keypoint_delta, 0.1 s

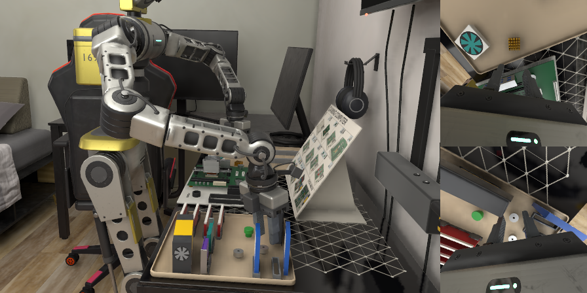R 115 418 843, 14 98 10, 57 0 -82, 36. L 61 395 1480, 0 100 0, 76 0 -65, 40. Base. Camera 1228, 1 25 97, 100 -2 0

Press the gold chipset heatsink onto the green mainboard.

R500500500 L517517530508500510493500488 B500500500
